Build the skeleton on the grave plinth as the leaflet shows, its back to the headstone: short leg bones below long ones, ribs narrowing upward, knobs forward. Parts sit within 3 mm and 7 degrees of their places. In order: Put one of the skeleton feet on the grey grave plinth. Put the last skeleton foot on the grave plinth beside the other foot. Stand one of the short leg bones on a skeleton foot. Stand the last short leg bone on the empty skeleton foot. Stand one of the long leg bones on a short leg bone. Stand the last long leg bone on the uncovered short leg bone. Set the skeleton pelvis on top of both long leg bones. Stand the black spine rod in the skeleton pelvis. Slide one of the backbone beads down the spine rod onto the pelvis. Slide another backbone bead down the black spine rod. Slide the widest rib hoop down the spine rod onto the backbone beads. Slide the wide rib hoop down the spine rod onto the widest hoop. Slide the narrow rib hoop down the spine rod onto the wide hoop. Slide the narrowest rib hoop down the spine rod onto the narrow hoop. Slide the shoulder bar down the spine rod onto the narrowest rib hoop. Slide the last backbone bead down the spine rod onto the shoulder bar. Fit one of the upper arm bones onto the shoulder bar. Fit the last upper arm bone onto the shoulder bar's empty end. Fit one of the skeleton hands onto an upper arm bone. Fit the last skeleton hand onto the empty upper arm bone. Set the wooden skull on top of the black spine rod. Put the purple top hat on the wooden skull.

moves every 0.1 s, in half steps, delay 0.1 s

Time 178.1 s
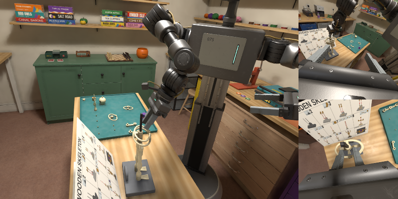C526 R505603401455588488476501597029e511509453 L594564386420527554556499583110e704540392

R452510583502492499500
R432536588502490499500e419500550
R429546585502490499500e420508551
R432546583502492499500e421518553
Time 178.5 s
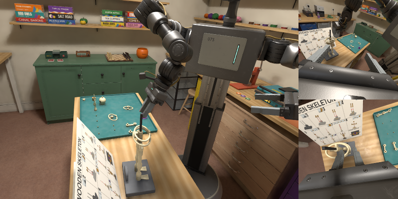C526 R499601416455588485470501595029e498504462 L594564386420527554556500583110e704540392

R437544583502492499507e423522557
R439546584500492500500e416538567
R438548587500492500500e410548578
R438550587500492500500e418554581
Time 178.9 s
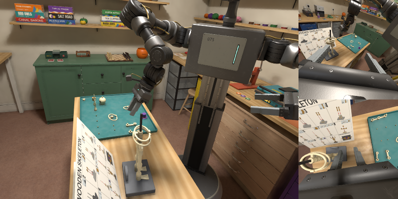C526 R485611433456588483464500593036e481509474 L594564386420527554556500583110e704540392

R441550588500492500500e419562593
R447552587500492500500e425566602
R451552590500492500500e433566614
R455552590500492500500e441574623
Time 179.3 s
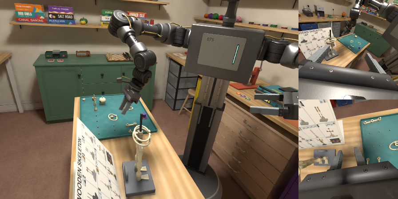C526 R473621451458589481459500591036e464521493 L594564386420528554556500583110e704539392

R457554594500492500500e451576639
R457554594500494500500e463574646
R460556595500494500500
R464556595500494500500
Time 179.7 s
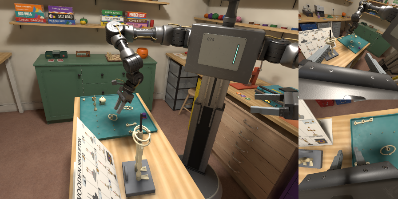C526 R464632470459589479454500589036e454536520 L594564386420528554556500583110e704539392

R468556595498494501500
R473556596498494501500
R473556596498494501500
R471558596499494498500
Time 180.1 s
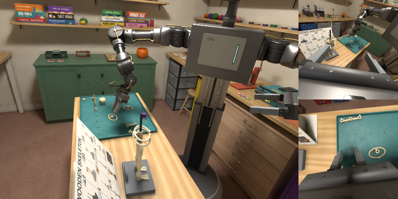C526 R457644490460589477450500587036e454544548 L594564386420528554556500583110e704540392

R471558596499494498500
R470556595498494501500
R475558586498494501500e519510546
R478560569498494501500
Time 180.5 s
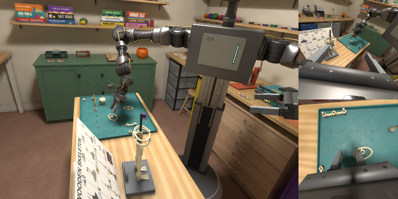C526 R451656510460589476447499585036e458545566 L594564386420528554556500583110e704540392

R486554546
R493542523
R501528506
R503514501
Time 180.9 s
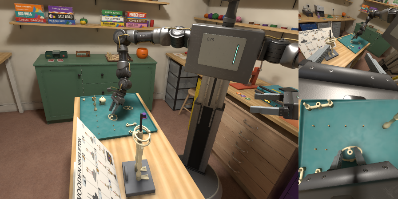C526 R447667521461588474445500584036e459549568 L594564386420528554556500583110e704540392

R502506499
R500502500
hold
hold
